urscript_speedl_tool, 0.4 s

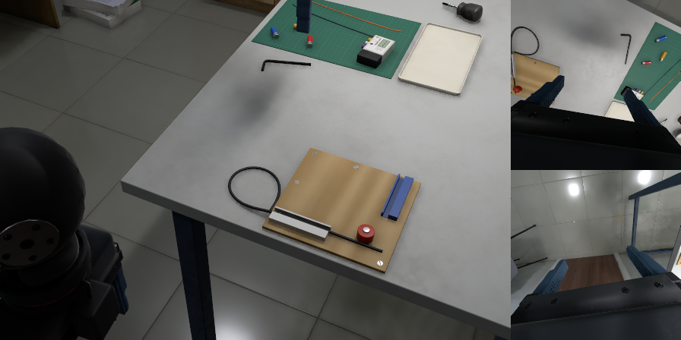R -153 487 253, 0 100 0, 34 0 94, 110. L 93 508 878, 0 100 0, 34 0 94, 110. Camera 1482, 0 71 70, 100 0 0

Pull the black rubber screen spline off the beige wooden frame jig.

speedl(in_tool([0.000, -0.001, 0.001, 0.00, 0.00, 0.00]), a=5) # right
rq_move(0) # right
speedl(in_tool([0.003, -0.022, 0.002, -0.01, -0.02, 0.02]), a=5) # left
rq_move(46) # left
